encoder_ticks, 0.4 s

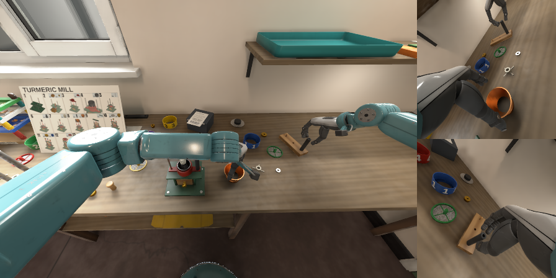R joints 83 65 -81 75 89 -46 -8, 598 -443 94, 1 0 -100, 97 26 1, 29, tips 15 25 124, 23 69 125, 6 69 125. L joints 83 6 -89 99 40 -76 67, 465 -102 85, 0 0 -100, -87 49 0, 96, tips 15 9 124, 24 -101 126, 7 -103 126. Torso joints 266. Base. Head 0 45. Camera 166 0 523, 71 0 -71, 0 -100 0
2991,2793,1127,2906,3065,1529,1963,29,15,25,124,23,69,125,6,69,125,2992,2114,1031,3175,2503,1187,2815,96,15,9,124,24,-101,126,7,-103,126,266,0,0,2048,2048,2560

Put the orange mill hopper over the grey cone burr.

2948,2777,1126,2881,3068,1574,1946,29,15,25,124,23,69,125,6,69,125,2992,2114,1031,3175,2503,1187,2815,96,15,9,124,24,-103,126,7,-103,125,266,0,0,2048,2049,2560
